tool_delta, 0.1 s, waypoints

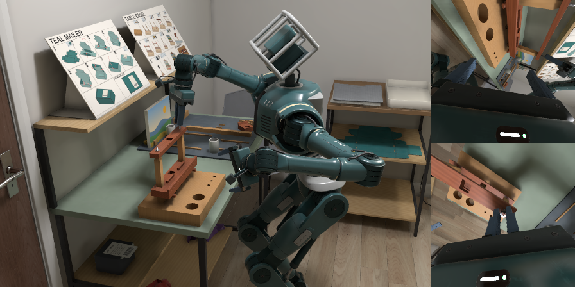R -148 568 1543, -16 98 -8, -46 0 89, 14. L 21 656 1305, -51 49 71, -28 -87 41, 110. Base. Camera 835, -1 39 92, 100 3 0

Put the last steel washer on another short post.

R499500506500500500486 L500500500500500500500 B500500500
